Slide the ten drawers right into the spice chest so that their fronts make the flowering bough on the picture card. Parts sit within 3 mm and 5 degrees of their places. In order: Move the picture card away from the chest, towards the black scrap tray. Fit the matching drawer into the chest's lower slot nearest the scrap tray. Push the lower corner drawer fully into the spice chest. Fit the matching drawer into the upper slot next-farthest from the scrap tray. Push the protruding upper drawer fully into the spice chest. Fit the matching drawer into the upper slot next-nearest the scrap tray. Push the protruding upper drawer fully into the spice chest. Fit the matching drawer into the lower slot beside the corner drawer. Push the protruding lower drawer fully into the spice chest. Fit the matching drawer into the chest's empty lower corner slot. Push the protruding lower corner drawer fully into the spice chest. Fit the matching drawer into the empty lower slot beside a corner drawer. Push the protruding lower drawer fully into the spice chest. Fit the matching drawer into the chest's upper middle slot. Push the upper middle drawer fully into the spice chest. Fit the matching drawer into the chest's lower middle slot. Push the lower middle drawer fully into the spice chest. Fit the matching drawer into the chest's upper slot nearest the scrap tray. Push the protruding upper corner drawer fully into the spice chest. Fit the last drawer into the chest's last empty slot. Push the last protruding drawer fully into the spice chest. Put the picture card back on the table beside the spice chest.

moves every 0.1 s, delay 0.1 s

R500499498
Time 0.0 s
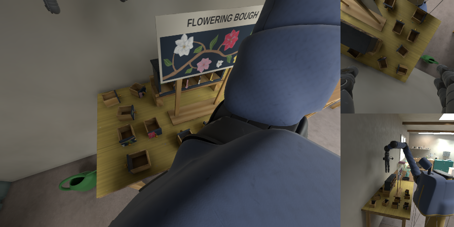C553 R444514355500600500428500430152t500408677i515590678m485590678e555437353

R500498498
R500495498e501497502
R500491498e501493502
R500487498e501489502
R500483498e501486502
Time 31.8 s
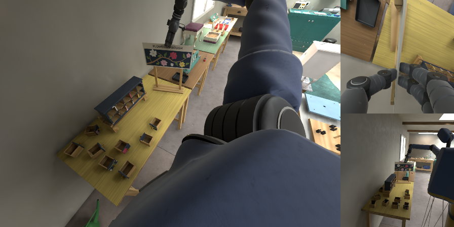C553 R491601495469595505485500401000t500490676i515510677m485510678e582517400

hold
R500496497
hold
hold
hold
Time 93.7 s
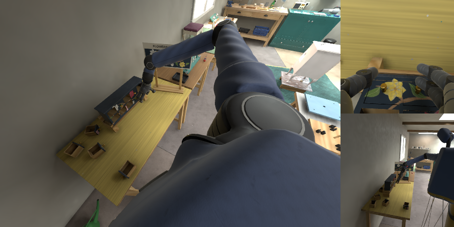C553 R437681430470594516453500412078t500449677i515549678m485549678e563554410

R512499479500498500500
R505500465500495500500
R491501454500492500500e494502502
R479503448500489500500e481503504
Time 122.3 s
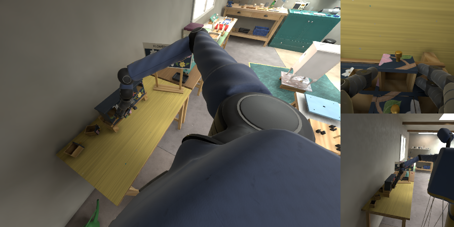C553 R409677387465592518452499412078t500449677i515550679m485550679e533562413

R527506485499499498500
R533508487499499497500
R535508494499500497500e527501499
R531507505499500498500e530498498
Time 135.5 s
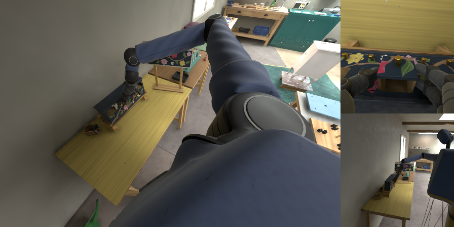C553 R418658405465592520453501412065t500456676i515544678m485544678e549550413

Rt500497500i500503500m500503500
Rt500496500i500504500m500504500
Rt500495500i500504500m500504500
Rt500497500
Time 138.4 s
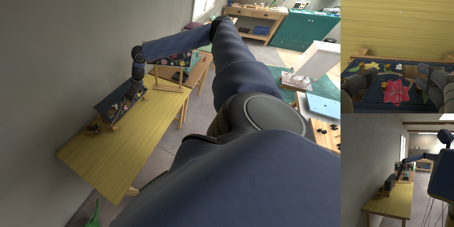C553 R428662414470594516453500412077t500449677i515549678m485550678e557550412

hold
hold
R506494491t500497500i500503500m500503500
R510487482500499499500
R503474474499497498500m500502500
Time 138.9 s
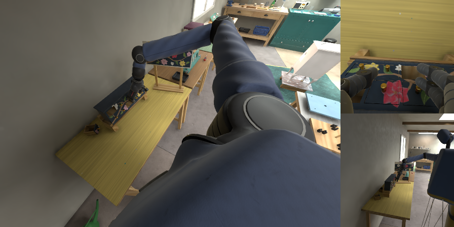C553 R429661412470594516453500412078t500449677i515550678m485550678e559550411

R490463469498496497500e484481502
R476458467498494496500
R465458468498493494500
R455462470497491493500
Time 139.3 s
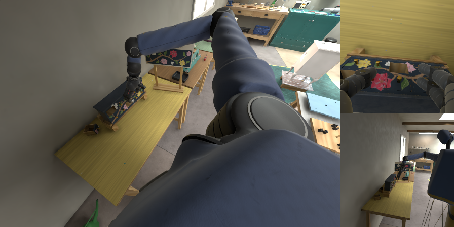C553 R426647401472595513458500409082t500447677i515552678m485552678e552542412

R449469471497490492500e431475500
R447479473497489491500
R445485475498488491500
R444492477498488491500
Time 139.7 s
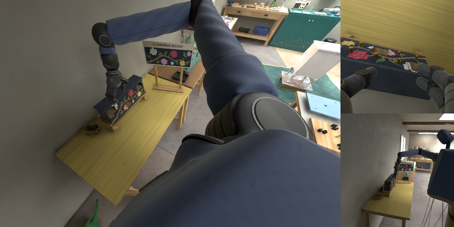C553 R406634389481598506472500404082t500447677i515552678m485552678e524532412

R442494480499489492500e423490483
R441499480499490493500e423492478
R441504480500491493500
R443514479500491494500
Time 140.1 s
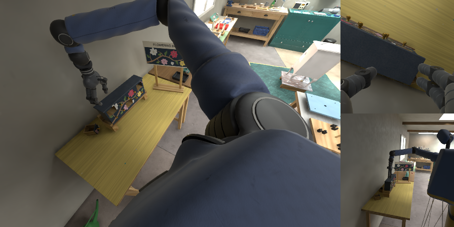C553 R382633381494600500488500401082t500447677i515552678m485552678e491528405

R446523479501492494500
R453533479501492495500e433504463
R460539480501492495500e440505462
R467544482501492496500e443508460
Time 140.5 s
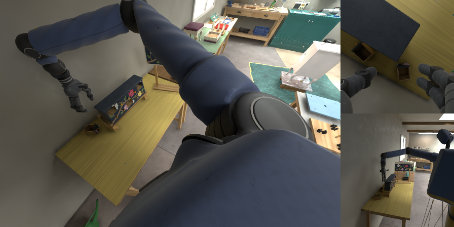C553 R359643372504600499501499400082t500447677i515552678m485552678e460530390

R472551483501493495500e446519459
R477554487502493496500e452532462
R481559489502493496500e459542465
R487555493502494497500e468542470
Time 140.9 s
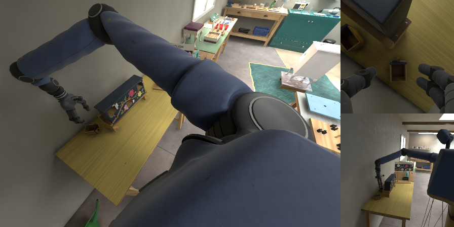C553 R348661366512599500511499401082t500447677i515552678m485552678e437537373

R492549495502495498500e475537475
R497536498502497499500
R500525498
R502513499
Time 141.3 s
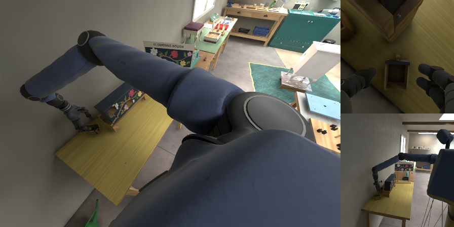C553 R343685363517598503519500402082t500447677i515552678m485552678e427551363

R501505499500500500500
hold
hold
R500506498
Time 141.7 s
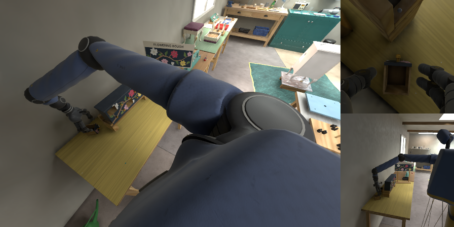C553 R342689364517598503519500402082t500447677i515552678m485552678e426554362

R500514498
R500523498
R500526499t500501500i500499500m500499500e493522487
R500523499t500504500i500497500m500497500
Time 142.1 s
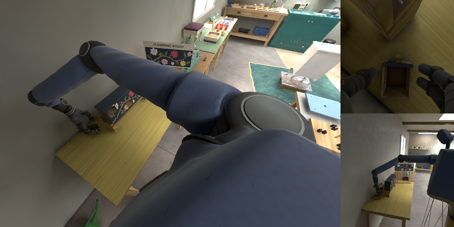C553 R342695363518598503519499402082t500447677i515552678m485552678e425559360

R501516499t500501500i500499500m500499500
R501510498501500501500t500505500i500496500m500496500
Rt500499500i500500501m500499500
Rt500499500i500500501m500501500
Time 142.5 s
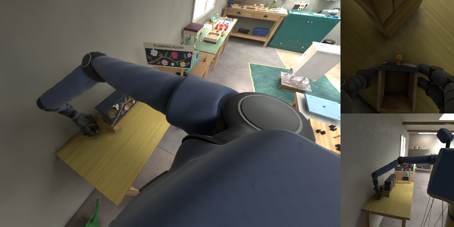C553 R342706364517598503519500402078t500449677i515550678m485550678e424566358

Rt500504500i500496500m500496500
Rm500495500
hold
Rt500505500i500495500m500495500
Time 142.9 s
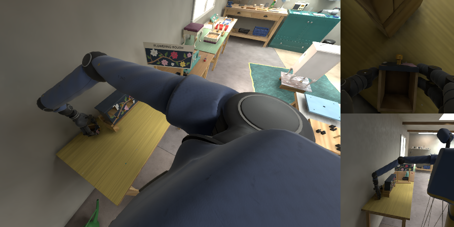C553 R342705364517599504519500402072t500452677i515547678m485547678e424566358

Rt500501500i500499500m500499500
Rt500507499i500495499m500495499
Rt500513498i500491499m500490499
Rt500517497i500488498m500488498
R501497498t500515497
R501492498t500517497i500487498m500486498
R500484499t500516497m500487498
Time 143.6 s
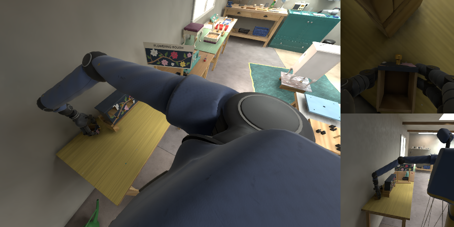C553 R342705363517599504519500402065t500456676i515544678m485544678e424566358

R500475499t500515497
R501470498i500488498
R501473499m500488498
R501481498t500514497
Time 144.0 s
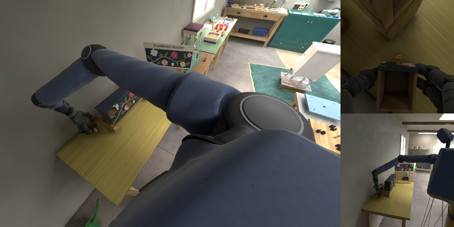C553 R342696364517599504519501402065t500456676i515544678m485543678e426559361

R500489498
hold
hold
hold
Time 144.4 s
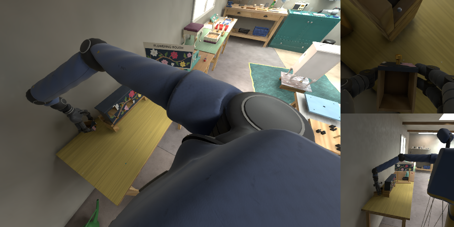C553 R342691363517599504519500402065t500456676i515543678m485543678e426556362

hold
hold
R501498499
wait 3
R503488494500501500500
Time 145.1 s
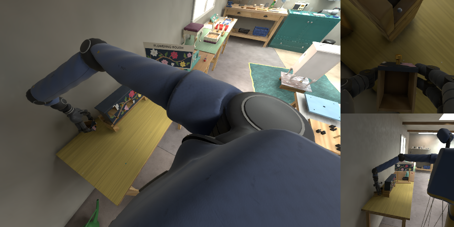C553 R342691364517598504519500402065t500456676i515543678m485543678e426556362

R507479488
R517479475500503500500e509485512
R528487462500505500500e514489517
R539495457500507500500e520497522
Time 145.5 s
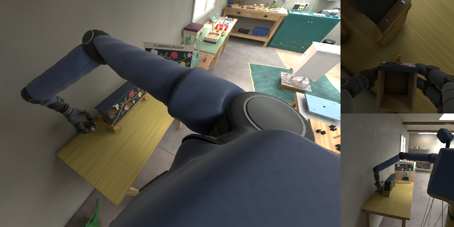C553 R348685356517599503516501401065t500456676i515543678m485543678e430551366

R546500459499508500500e524502525
R553501464499509500500
R557500470499510499500
R561502476499511499500e534507529
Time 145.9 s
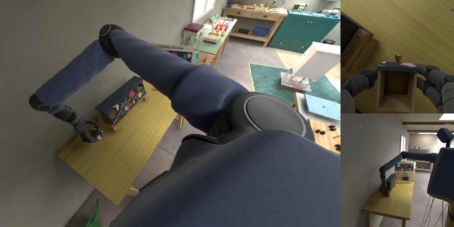C553 R368685340516599502504501400065t500456676i515543678m485543678e440550378

R562501483498511500500
R563502493498511499500
R563504505499512499500
R559506518499512499500e552507531
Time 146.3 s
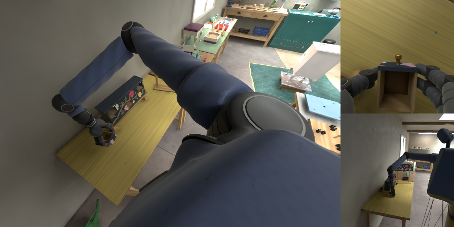C553 R394685335515599499488500401065t500456676i515543678m485543678e458551391

R555507529499511499500e556504529
R549507539500511500500e558503527
R545507544500511500500e559502524
R541506548500510499500e559502519
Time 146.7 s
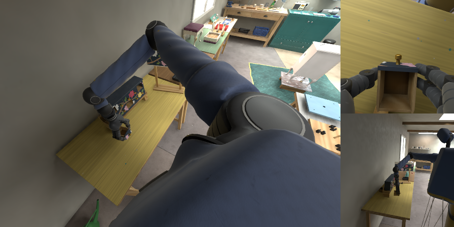C553 R417689349514599496471500404065t500456676i515543678m485543678e481553403

R536504552500510499500e556500517
R530504555500509500500e550499513
R526506555500508500500e544501510
R518507549501506500500
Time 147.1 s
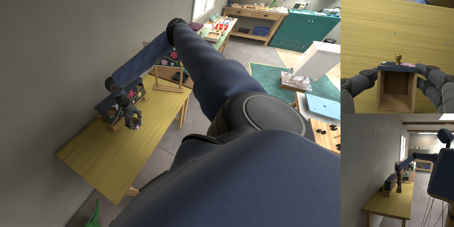C553 R431691372513599493458499409065t500456676i515543678m485543678e505553411

R513516538501504500500
R506518523501502500500
R502517510501501500500
R500517501
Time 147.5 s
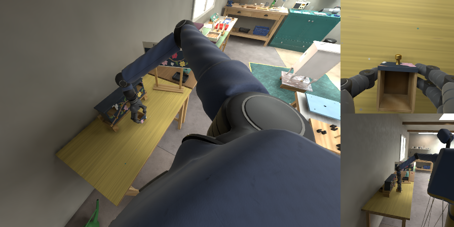C553 R436698386513599492453499412065t500456676i515543678m485543678e515555412

R500516498
R500512498
R500508499t500511498i500491499m500491499e496506499
R500504499t500504500i500497500m500497500e498503499
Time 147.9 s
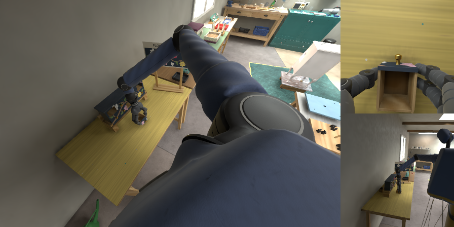C553 R436705387513599493453500412065t500456676i515543678m485543678e513559412

Rt500499500i500501500m500501500e500501500
Rt500498500i500502500m500502500
Rt500497500i500503500m500503500
Rt500496500i500504500m500504500
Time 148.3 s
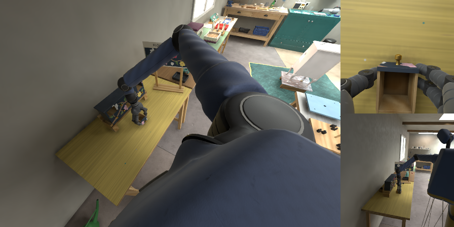C553 R436705387513599493453500412069t500454676i515545678m485545678e513559412

Rt500495500i500504500m500504500
hold
Rt500498500
hold
R500499498501500501500
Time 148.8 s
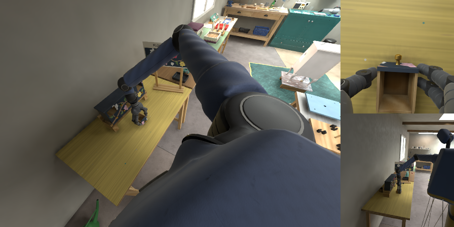C553 R436705387513599493453500412077t500449676i515549678m485549678e513559412

R501498498504500507500
R503497498507500513500
R505497497509500516500
R505497496509500516500
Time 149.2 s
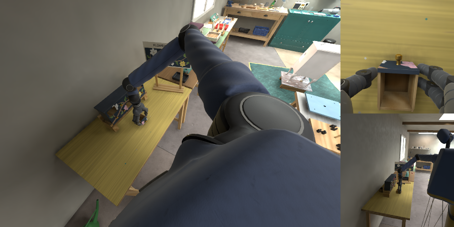C553 R437705387501600500453500412078t500449676i515549678m485549678e521559413

R503497496509500517500e546506500
R502497497509500517500
R503498498509500517500
R504499497508500516500t500504500i500496500m500496500
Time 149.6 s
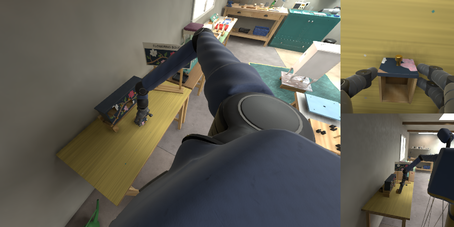C553 R437706386477597513453501412078t500449676i515549678m485549678e538562413

R503497498505500511500t500505500i500495500m500495500
Rt500505500i500495500m500495500
Rt500505500i500495500m500495500
Rt500501500i500499500m500499500
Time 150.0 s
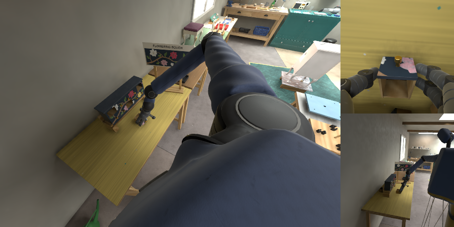C553 R437705386466592518453500412069t500454676i515545678m485545678e551566412

Rt500507499i500495499m500495499
Rt500513498i500491499m500491499
Rt500516497i500488498m500488498
R500498499
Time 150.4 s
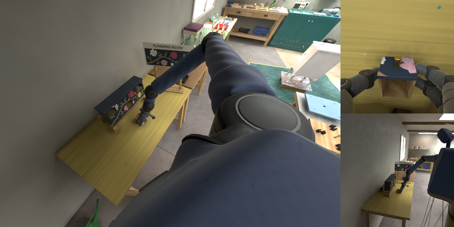C553 R437705386466592518453500412065t500456676i515544678m485544678e552566412

R500492499t500516497i500487498m500486498
R499484499
R500475498e505487500
R500470498m500487498e506484500
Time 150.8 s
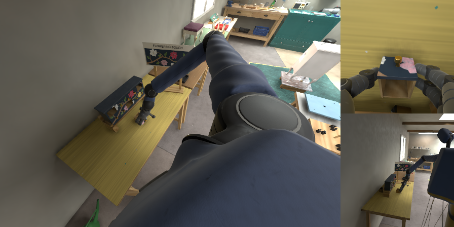C553 R437701386465592518453500412065t500456676i515543678m485543678e553565412

R500473498e507487500
R499480499e504491499
R499489499
hold
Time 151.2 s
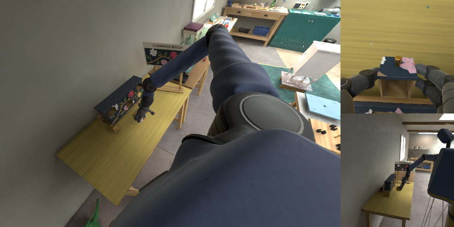C553 R437691386465592518453500412065t500456676i515543678m485543678e554559412

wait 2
R500498498t500515498i500488499m500488499
hold
R499498498
R499498498m500488498
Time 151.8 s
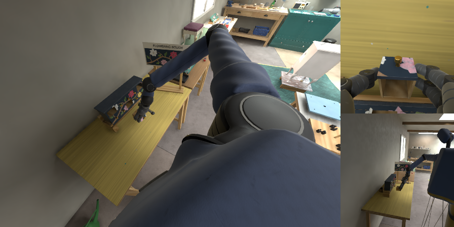C553 R437691386466592518453500412065t500456676i515543678m485543678e554558412

hold
Rt500514497i500489498m500489498
hold
R500494499t500513498i500490499
R499486501
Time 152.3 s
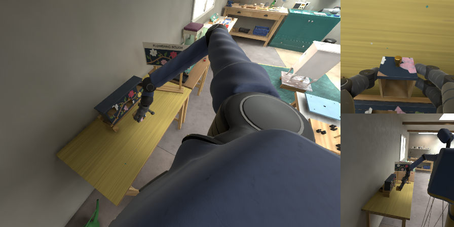C553 R437691386466592518453500412065t500456676i515543678m485543678e554558412

R496479507
R492474516500500501500
R490473521e508486500
R491475520501501501500e504485500
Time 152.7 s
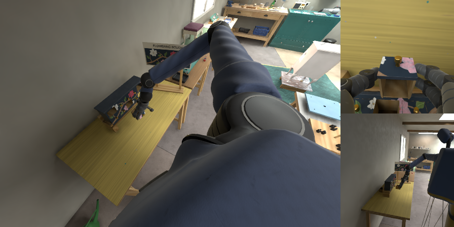C553 R435683390465592518453499412065t500456676i515543678m485543678e556555412

R490481515e500491500
R489490510e496497501
R491495505
R495497501
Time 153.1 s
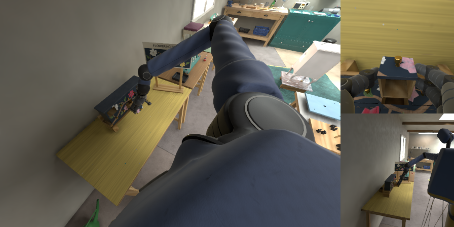C553 R431676398464591519452500412065t500456676i515543678m485543678e556550412

hold
hold
hold
hold
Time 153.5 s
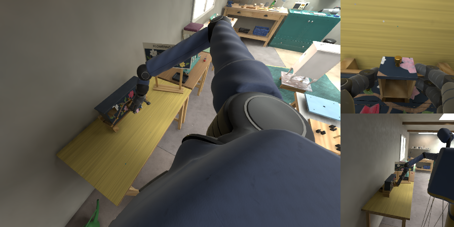C553 R430677398464591519452500412065t500456676i515543678m485543678e555551412

hold
R495498500
R491498502499500500500
R490499503
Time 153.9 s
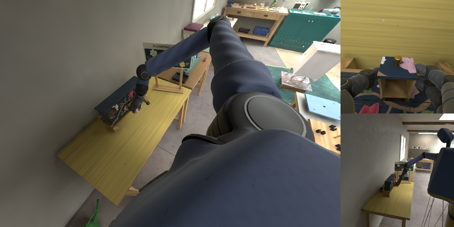C553 R428677399464591519452499412065t500456676i515543678m485543678e554551412

R491499503
R490498504
R489497505
R487498505
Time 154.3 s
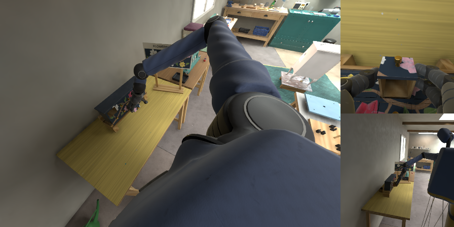C553 R424677401464592518452499412065t500456676i515543678m485543678e550551413

R486498505
R489498505e491499502
R493498503
R496498500
